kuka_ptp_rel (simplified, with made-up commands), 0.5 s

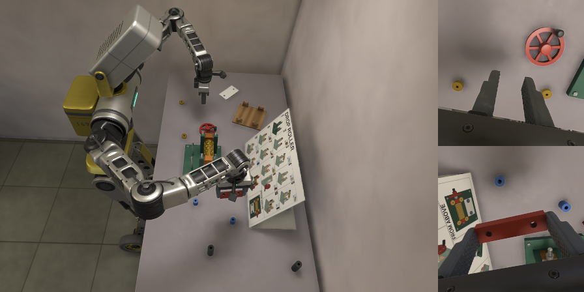R joints 113 50 -115 90 105 -84 -62, 485 -284 186, 0 0 -100, -99 -14 0, 84. L joints 108 59 -108 124 -84 83 64, 360 221 152, 0 0 -100, 2 -100 0, 29. Torso joints 444. Base. Camera 393 -799 1166, 4 59 -80, 100 2 6

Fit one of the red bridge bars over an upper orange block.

R: PTP_REL {A1 2.83, A2 -11.34, A3 2.12, A4 8.53, A5 4.41, A6 1.94, A7 21.69}
R: GRIP(73.5)
